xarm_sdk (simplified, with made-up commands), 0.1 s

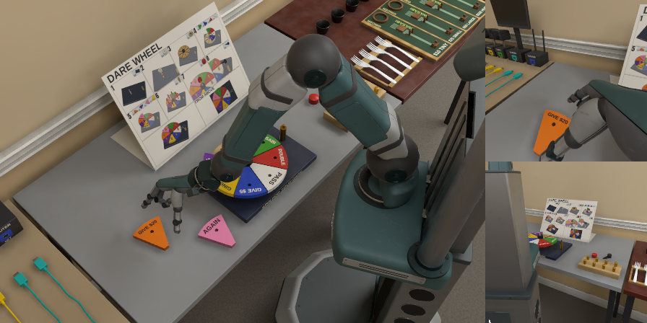R 568 178 68, 21 56 -80, 91 -41 -4, 70, tips 15 -12 123, 15 103 125, 7 43 74. Base. Camera 154 829 1224, 18 -59 -78, -96 -29 -1
arm.set_servo_cartesian([567.8, 178.2, 67.8, -177.2, -36.5, 64.2])
arm.set_gripper_position(623)
arm.move_thumb(14.7, -12.0, 123.0)
arm.move_index(15.5, 103.4, 124.5)
arm.move_middle(6.6, 43.2, 73.6)
base.move(0.0, 0.0, 0.0)

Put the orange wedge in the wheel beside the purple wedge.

arm.set_servo_cartesian([571.2, 184.8, 66.1, -177.7, -38.5, 64.0])
arm.set_gripper_position(628)
arm.move_thumb(14.8, -12.1, 123.2)
arm.move_index(15.3, 104.9, 124.1)
arm.move_middle(6.7, 43.9, 73.1)
